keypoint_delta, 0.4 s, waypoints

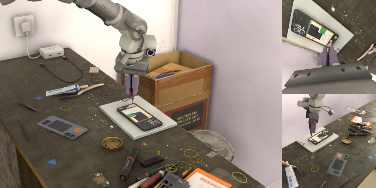R -22 582 1197, -1 99 15, -97 -4 23, 10. Camera 667, 0 45 89, 100 -1 0

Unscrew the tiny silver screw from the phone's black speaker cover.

R482499522501500458544503484
